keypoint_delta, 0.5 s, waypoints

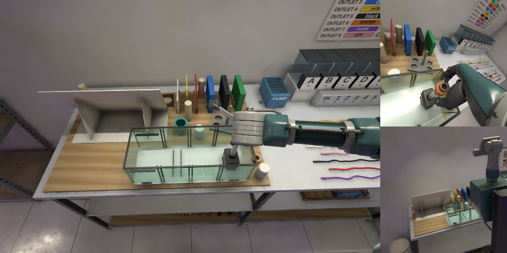R 161 515 363, -11 99 12, 65 -2 76, 47, tips 15 15 125, 24 78 126, 7 78 125, -10 40 66, -21 39 59. Base. Head 0 52. Camera 709, 0 79 62, 100 0 0

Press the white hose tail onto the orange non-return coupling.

R500464500497500496503499503t500499500i500500500m500500500r500500501l500500500 B500500500
